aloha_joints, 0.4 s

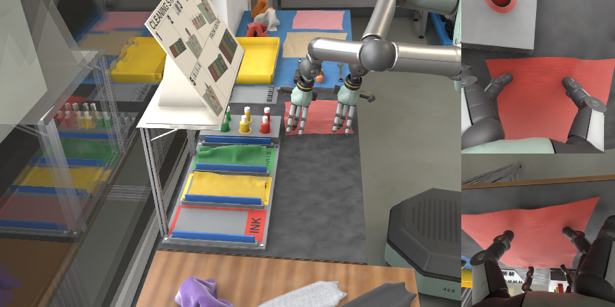R joints 110 -20 -113 77 -70 10 88, 503 161 23, 25 -5 -97, -16 98 -9, 83, tips 0 -52 145, 23 103 129, 0 49 147, -23 102 129. L joints 107 31 -118 85 -61 6 -115, 666 204 23, 25 -5 -97, 17 -98 10, 85, tips 0 51 145, 23 -102 129, 0 -51 146, -23 -102 129. Torso joints 604. Base. Camera 302 1888 1097, 29 -76 -58, -95 -31 -7
[1.867, 0.548, -2.058, 1.477, -1.064, 0.106, -2.006, 0.67, 0.000, 0.051, 0.145, 0.023, -0.102, 0.129, 0.000, -0.051, 0.146, -0.023, -0.102, 0.129, 1.918, -0.350, -1.964, 1.351, -1.223, 0.177, 1.533, 0.66, 0.000, -0.052, 0.145, 0.023, 0.103, 0.129, 0.000, 0.049, 0.147, -0.023, 0.102, 0.129, 0.604, 0.000, 0.000, 0.000]

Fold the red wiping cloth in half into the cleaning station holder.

[1.869, 0.530, -2.059, 1.463, -1.082, 0.112, -1.993, 0.59, 0.000, 0.047, 0.145, 0.023, -0.103, 0.130, 0.000, -0.045, 0.146, -0.023, -0.103, 0.129, 1.919, -0.329, -1.957, 1.374, -1.212, 0.174, 1.525, 0.59, 0.000, -0.047, 0.145, 0.023, 0.103, 0.129, 0.000, 0.045, 0.147, -0.023, 0.102, 0.129, 0.604, 0.000, 0.000, 0.000]
